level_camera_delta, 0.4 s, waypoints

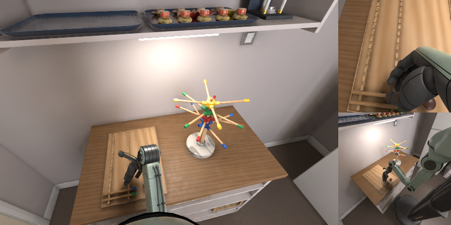R -205 739 306, -48 73 -48, 0 55 83, 13, tips 19 40 148, 31 72 150, 8 72 149, -14 49 79. Base. Head -11 43. Camera 821, 0 68 73, 100 0 0

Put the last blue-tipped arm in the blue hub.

R465507480528474470501t500500500i500500500m500500500r500500500 B500500500
